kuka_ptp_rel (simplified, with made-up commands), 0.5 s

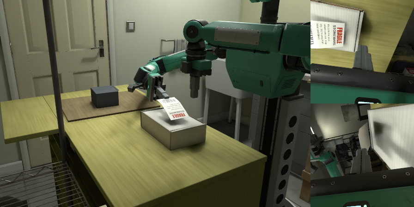R joints 63 42 -69 99 134 -39 -156, 601 -15 142, 4 98 -21, 0 -21 -98, 0. L joints 106 36 -95 97 -77 93 -121, 596 158 200, 0 1 -100, 3 100 1, 0. Torso joints 652. Base. Camera 1158 857 463, -48 -82 -32, -86 51 0

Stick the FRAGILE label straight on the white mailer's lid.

R: PTP_REL {A1 -8.95, A2 -1.35, A3 6.99, A4 -1.26, A5 -5.60, A6 -3.46, A7 -1.18}
R: GRIP(0.2)
L: PTP_REL {A1 -4.20, A2 -7.43, A3 -1.84, A4 -2.06, A5 -3.14, A6 -4.83, A7 4.84}
